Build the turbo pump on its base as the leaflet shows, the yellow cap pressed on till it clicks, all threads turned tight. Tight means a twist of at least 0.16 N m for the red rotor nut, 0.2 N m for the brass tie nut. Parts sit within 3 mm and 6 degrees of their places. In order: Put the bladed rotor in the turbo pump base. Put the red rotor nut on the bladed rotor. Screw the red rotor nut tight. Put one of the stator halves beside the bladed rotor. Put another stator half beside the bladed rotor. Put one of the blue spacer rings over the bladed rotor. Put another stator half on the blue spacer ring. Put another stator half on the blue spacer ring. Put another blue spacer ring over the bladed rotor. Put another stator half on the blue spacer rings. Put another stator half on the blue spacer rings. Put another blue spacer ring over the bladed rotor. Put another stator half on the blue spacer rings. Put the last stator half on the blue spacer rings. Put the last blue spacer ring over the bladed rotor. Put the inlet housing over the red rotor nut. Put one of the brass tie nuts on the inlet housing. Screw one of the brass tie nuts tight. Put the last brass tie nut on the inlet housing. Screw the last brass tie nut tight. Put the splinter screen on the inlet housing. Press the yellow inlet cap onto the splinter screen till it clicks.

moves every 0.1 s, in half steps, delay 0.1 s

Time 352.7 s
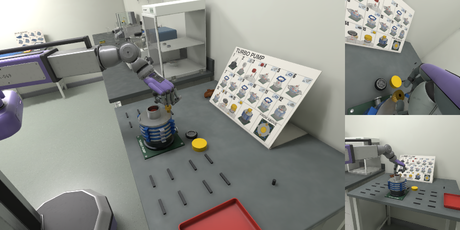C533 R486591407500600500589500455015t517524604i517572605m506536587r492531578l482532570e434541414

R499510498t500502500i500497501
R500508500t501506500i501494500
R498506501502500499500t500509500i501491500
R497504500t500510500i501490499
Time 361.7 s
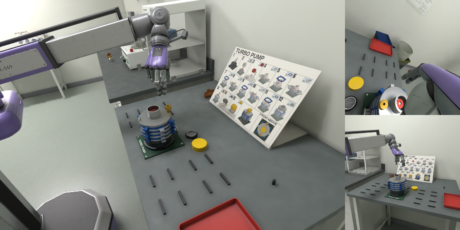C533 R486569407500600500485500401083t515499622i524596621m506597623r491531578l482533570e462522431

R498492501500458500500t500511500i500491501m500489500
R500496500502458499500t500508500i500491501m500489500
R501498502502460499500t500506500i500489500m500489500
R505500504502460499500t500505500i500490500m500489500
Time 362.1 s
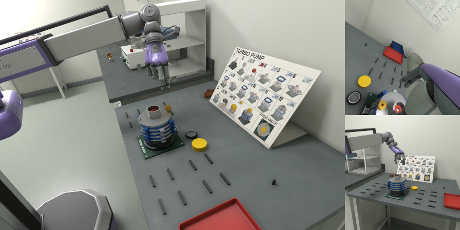C533 R486567407500600500510500400060t515511622i524586623m506585623r491531578l482533570e454520430

R513504508499458498500t500505500i500492500m500495500
R529508517499458498500t500506500i500498500m500496500
R544512528500462500500t500506500i500497500
R567518543502472499500t500501499i500494499m500495499r500500499
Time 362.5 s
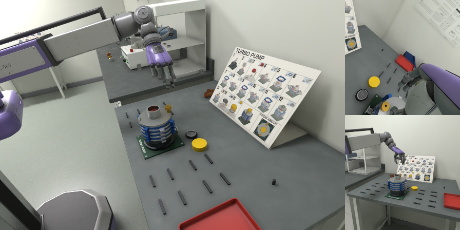C533 R489568409500600500541500409041t515518622i524575623m506574623r491531578l482533570e450521429

R576526556502482499500t501516495i499487498m500489497r500499496l501499498
R552536574t500501500i500499500m500501500r500500499l500500501
R507540580t500507499i500499500m500499500r500500499l501500500
R453538572t499494502i500506501m500506501r500500501l500500502
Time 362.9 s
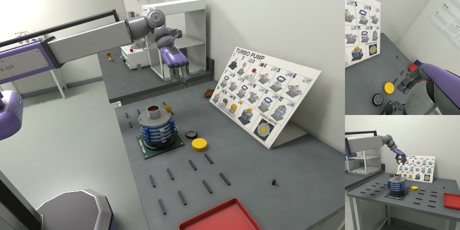C533 R502573419499600500553501415022t516529620i523566622m506566622r491531577l482532569e460525436

R416536554
R400546538l500500501
R409566530
R430588522
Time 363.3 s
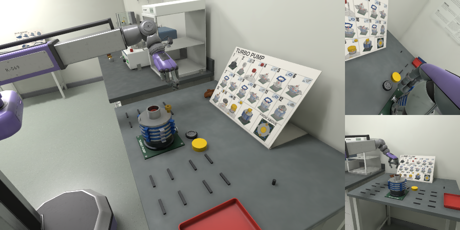C533 R489581431500600500553500415033t515523622i523572623m506572623r491531578l481532570e447533446

R453604513
R476612507
R488612504
R496596501
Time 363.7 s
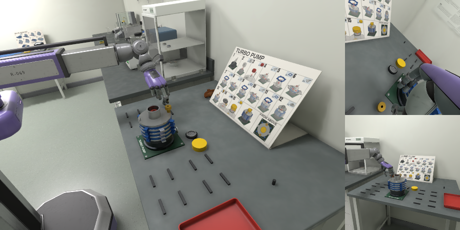C533 R479601435500600500553500415034t515523622i523572623m506572623r491531578l481532570e437550449

R497574500
R499542498
hold
hold
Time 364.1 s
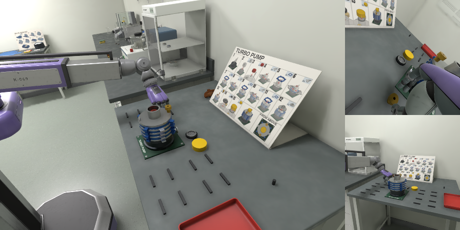C533 R478617435500600500553500415034t515523622i523572623m506572623r491531578l481532570e437563449

hold
R499512498
R499526498t500502500i500498500m500499500
R499532498t500504500i500497500
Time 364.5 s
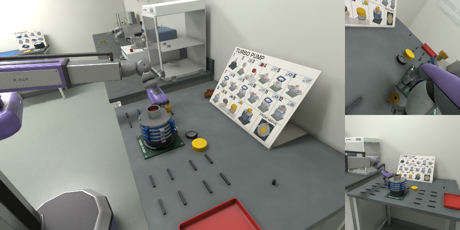C533 R478618435500600500553500415034t515523622i523572623m506572623r491531578l481532570e437564449

R499526498t501512497i500493499m500495499r500500497l501500498
R499516498t500501500i500499500m500498500r500500499l501501501
Rr500500501
R499500498m500501501r500500501
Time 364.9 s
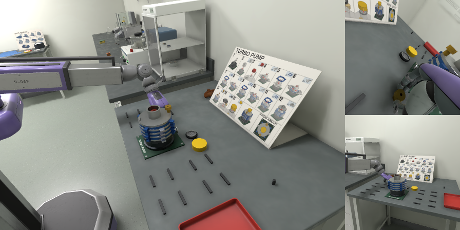C533 R478623435500600500553500415023t515530621i523567623m506569622r491531577l482532569e437568449

Rt500499501i500498500m500500501l500500501
Rt500504500i500494500m500496500
Rt500505500m500495500
Rt500505500i500495500m500494500
Rt500501500i500498500m500499500
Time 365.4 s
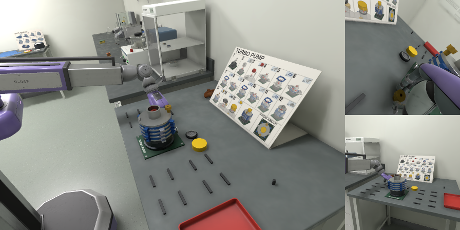C533 R478623435500600500553500415022t515529622i523565623m506566623r491531579l482532571e437569449

Rt502514495i499491498m499494497r500499497l501500498
Rt504528488i498485496m499488494r500499496l502499496
Rt505533483i497481494m499485492r500499496
Rm500486493r500499496l502499496
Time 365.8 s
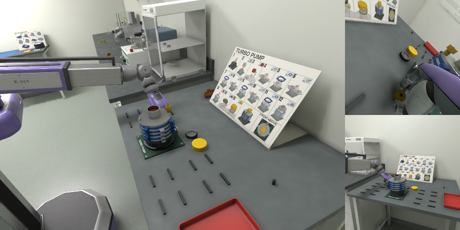C533 R478623435500600500553500415018t515531622i524563623m506563622r491531577l482532569e437569449

Rt505532484i497479493m500485493r500499496l502499496
Rr500499496l501499496
Rt504530486i496480494m499485494r500499496l501499496
Rt504526488i495484495m499488495r500499496l501500497
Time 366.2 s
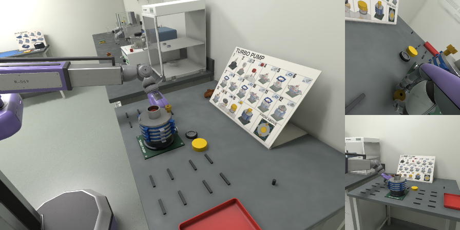C533 R478623435500600500553500415015t515532621i526562623m507563622r492530573l484530563e437569449

Rt504522491i496487496m499490496r500499496l501500497
R499484498t504514495i498491498m499494498r500499496l500500498
R499458498t504511496i499492498m499495498r500499496l500500498
R497434500r500500496l500501499
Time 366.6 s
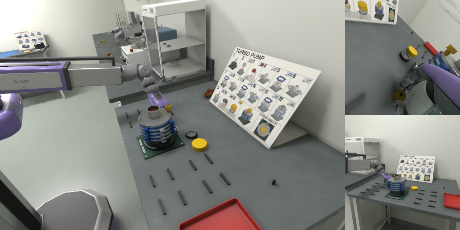C533 R478623435500600500553500415017t514532621i524563623m506563622r492528569l484530559e437568449

R496422498t502511497m500496499l500501499
R487418492t502516494i498489497m500494498
R475416486500498500500t503525490i497484496m500489496r500501498
R454420473t504526489r500501498
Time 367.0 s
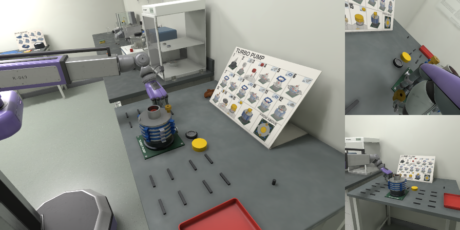C533 R478609434500600500553500415017t515531622i524563623m506563622r492528566l483531557e436556448

R436430462500498500500t504528488i497483495m500488495r500501497
R419442451500498500500t504526488i497485495m499489495
R409452444500496500500t504524490i497486496m499491496
R408454435t504521492i498488497m499493497
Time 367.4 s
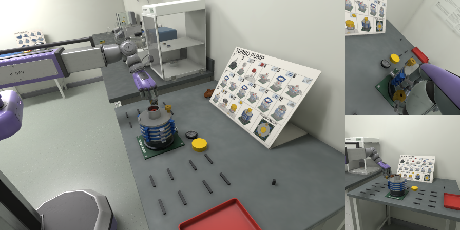C533 R467595428500600501554500416016t514531622i524562623m506562622r492529564l483531557e424545442

R417452427498496501500t504519492
R442446421t503518493
R480440412500496500500t503516494i498489497m501494498
R517450410500496500500t503515495i498490498m501495499
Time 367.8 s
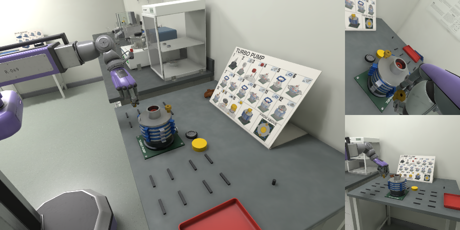C533 R451586414500600500557500418016t515531621i524562623m505563622r492529564l483531557e407537429

R547470411m500495498
R551502430498496501500
R535534459
R513544484
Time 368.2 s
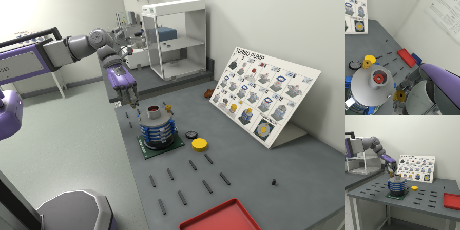C533 R457579398500600501559501419017t515531622i524562623m506562622r492529564l483531557e413532416

Rt503518493i498490497
R500508500t503519493i498489497
Rm500494498
Rt504525489i497484495m500490496
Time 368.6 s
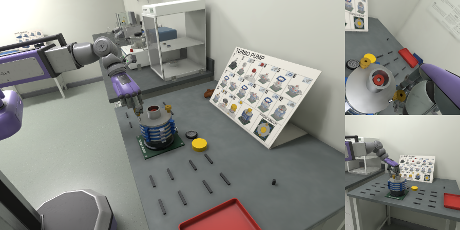C533 R459585396500600500560500420017t515531621i524563623m506563622r492529564l483531557e414537414

Rt505528487i497482495m500488495
R497498500t505529487
Rt505528487
Rt505526489i496484495m500489496
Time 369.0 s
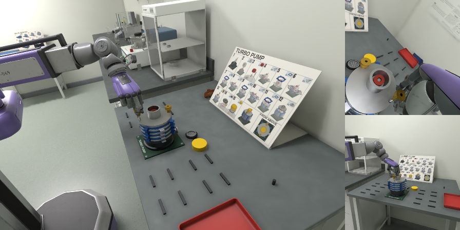C533 R459585396500600500559500420016t515532621i525562623m506563622r492529564l483531557e414537414

R498498501t504520492i497488496m500493497l501500500
Rt504515495i497491498m500496499
Rt503512496i498493498m500498499
Rt503509497i499495499m500499500
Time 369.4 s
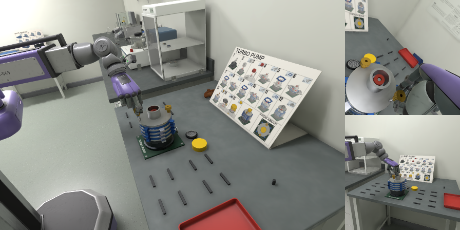C533 R459585396500600500559500420016t514531622i524562623m507562622r492529564l483531556e414537414

Rt503508498i499496499m499500500r499500499l500500502
R502500499t503511497i499494499m500498500r499500500
R502502499t503516495i498491498m500495498l501500503
R502506499t503521492i498488497m500492497l501500502
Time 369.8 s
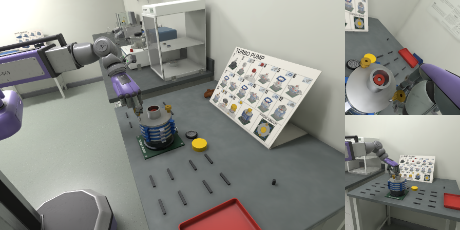C533 R459585396500600500559500420018t516530622i524563623m506563623r492529564l483531557e414537414

R500510500m500493497l501500501
R500512500t503520492r500500498l501500500
R500512500t503519493i499489497m500494498
R499510498t503518493
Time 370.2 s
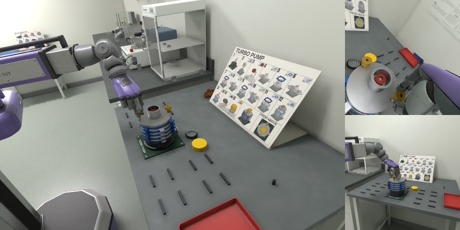C533 R459587396500600500559500420017t515531622i523562623m506563623r492529565l483531557e415538414

R497510500
R497510500t503518493
R500510500t503521492i497487497m499492497
R500506500t503522491i497486496m499491496
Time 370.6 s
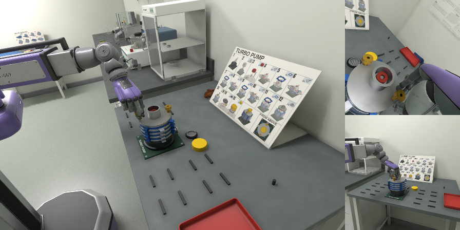C533 R459590396500600500559500420017t515531622i525562623m507563623r492529565l483531557e415540414

hold
Rt503521492i497488497m500493497
Rt503519493
Rt503520492
R499500498t503517494i499490497m500495498
Rt502514495i499491498m500497499
R499500498500526500500t502512496i499492498
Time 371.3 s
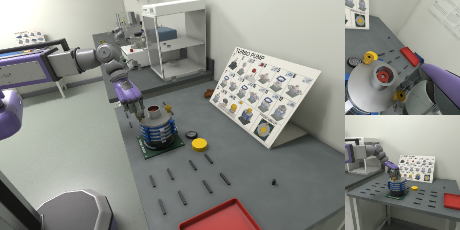C533 R459590396500600500560500420017t515531622i523562623m506563622r492529565l483531557e415541414

R499500498500568500500t502511496i498493498m500498499
R500500500500602500500t502510497
R500500500498616501500
R499500498498618501500t501505499i500497500m500499500r500500499
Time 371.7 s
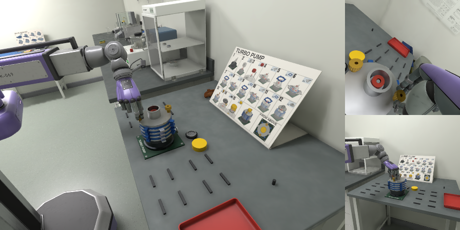C533 R459590396500600501526500403018t515530622i524563623m506563622r492529565l483531557e423541419

R499500498500616503500t501500500i501500500m500500501r500500501l500500501
R499500498500590503500t500499500m500501500r499500500l499500500
R500500497500548503500i500501500r500500499l501500500
Rm500501499r500500499l501500500
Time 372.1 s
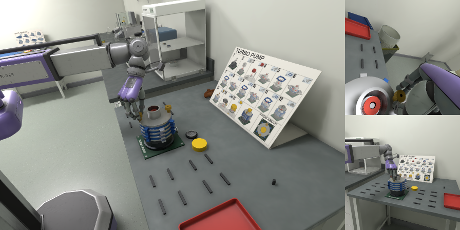C533 R459591396500600500454500411020t515529622i524563623m506564623r492529565l482531557e443541420

Rt501499500i499502500m500502500l501500500
Rt501497499i500504500m500504500
Rt501496499m500503500
Rt500498500
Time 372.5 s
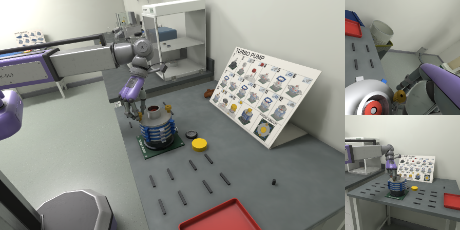C533 R459591396500600500448499414024t515527622i524565623m506567623r492529565l483531557e445541420

R500498500t500500501i500502500m500501500r500501506l500499504
Rr499501507l500501508
Rr499501504l500501506
Rr499501503l500501506
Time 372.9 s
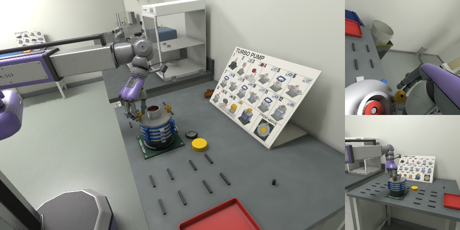C533 R459591396499600500449499414029t515525622i524569623m506569623r492529570l483530561e446541420

Rr500501503l500500503
Rr500501503
R499500498500490500500r500501503l500501502
R499500498500454500500r500501503l500501502
R498500501502416499500l500501502
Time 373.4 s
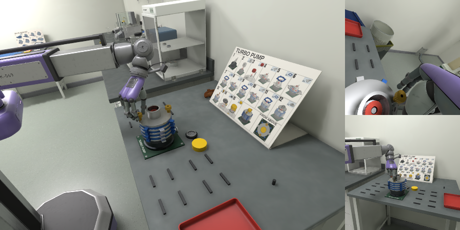C533 R460591396499600500450499413028t515525622i524569623m506569623r491531575l482531566e445541420

R497498500500394500500r500500502l500501504
R497496500499386498500
R497498500499384498500
R497498500500386497500
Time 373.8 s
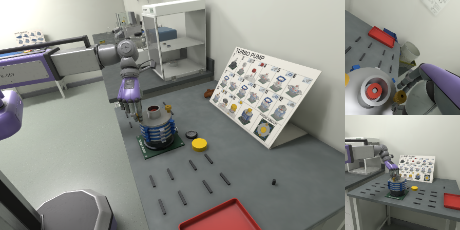C533 R460591396499600500511500401028t515525622i524569623m506569623r491532578l482532569e428541420

R498498501500386497500
R497498500500386497500t500503500i500496500m500499501
R497498500500386497500t500506500i500494500m500496501
R499496498500396497500m500495500
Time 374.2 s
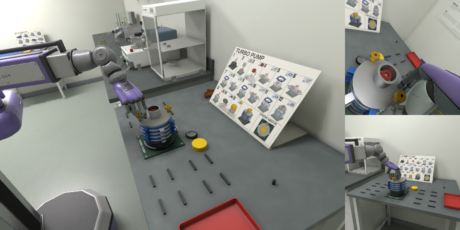C533 R460591396499600499577501437027t515526622i524568623m506569623r491532578l482532570e411541410

R499494498502432496500t500502499m500498499
R499496498503480498500t501512496i499493499m500495498r500499497l501500499
R498498501503542500500t502523491i498488497m499491496r500499496l501499496
R498500501501586502500t503528488i497485496m499488495r500499496
